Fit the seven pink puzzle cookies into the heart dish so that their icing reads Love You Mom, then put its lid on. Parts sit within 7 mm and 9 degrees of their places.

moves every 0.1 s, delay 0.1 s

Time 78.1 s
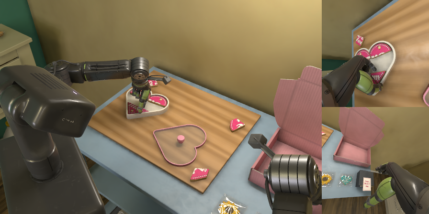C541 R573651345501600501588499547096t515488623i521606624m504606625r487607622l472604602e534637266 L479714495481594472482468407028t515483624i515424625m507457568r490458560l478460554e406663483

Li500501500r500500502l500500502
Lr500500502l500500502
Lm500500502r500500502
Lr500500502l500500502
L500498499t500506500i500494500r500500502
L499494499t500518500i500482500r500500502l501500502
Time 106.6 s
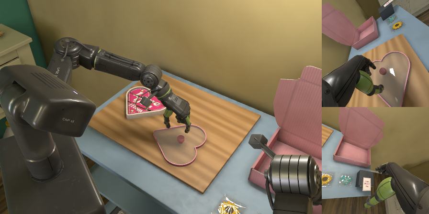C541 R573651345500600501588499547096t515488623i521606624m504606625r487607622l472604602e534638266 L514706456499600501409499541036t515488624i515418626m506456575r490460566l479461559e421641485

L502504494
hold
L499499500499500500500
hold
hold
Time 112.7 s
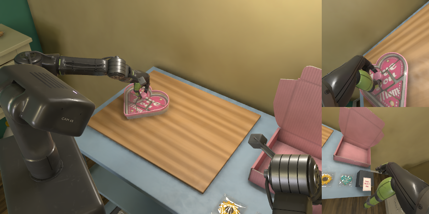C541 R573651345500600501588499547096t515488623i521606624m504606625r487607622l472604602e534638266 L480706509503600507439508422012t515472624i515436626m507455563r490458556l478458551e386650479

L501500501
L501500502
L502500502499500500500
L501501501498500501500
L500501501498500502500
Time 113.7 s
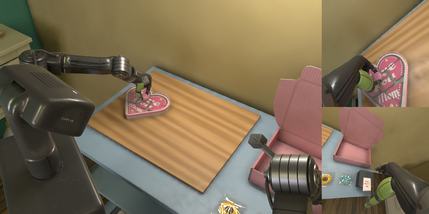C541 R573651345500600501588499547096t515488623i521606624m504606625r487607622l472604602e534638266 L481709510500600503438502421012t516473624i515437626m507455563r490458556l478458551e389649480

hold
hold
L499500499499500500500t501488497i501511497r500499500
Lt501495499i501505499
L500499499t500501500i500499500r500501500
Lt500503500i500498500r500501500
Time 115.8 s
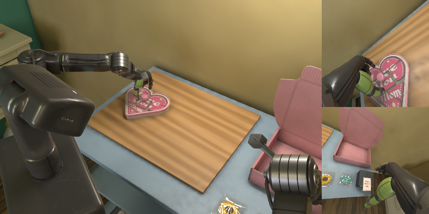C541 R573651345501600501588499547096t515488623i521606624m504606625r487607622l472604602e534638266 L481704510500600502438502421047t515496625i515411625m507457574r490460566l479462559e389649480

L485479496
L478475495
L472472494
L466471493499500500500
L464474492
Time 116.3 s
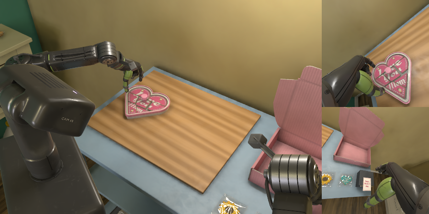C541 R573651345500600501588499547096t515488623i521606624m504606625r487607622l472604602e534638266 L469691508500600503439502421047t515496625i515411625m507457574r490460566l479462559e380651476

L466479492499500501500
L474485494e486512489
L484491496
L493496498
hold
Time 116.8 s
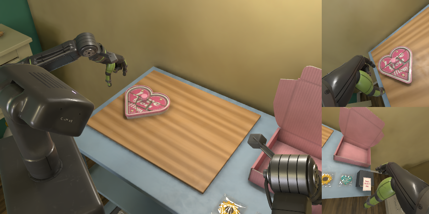C541 R573651345501600501588499547096t515488623i521606624m504606625r487607622l472604602e534637266 L455683505500600502439501421047t515496625i515411625m507457574r490460566l479462559e369658469

hold
hold
hold
hold
hold
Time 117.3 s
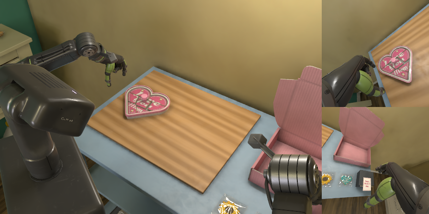C541 R573651345501600501588499547096t515488623i521606624m504606625r487607622l472604602e534637266 L455683505499600501439501421047t515496625i515411625m507457574r490460566l479462559e369658469

hold
hold
hold
hold
hold
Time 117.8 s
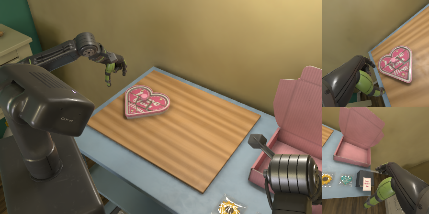C541 R573651345501600501588499547096t515488623i521606624m504606625r487607622l472604602e534637266 L455683506499600501439501421047t515496625i515411625m507457574r490460566l479462559e369658469

done
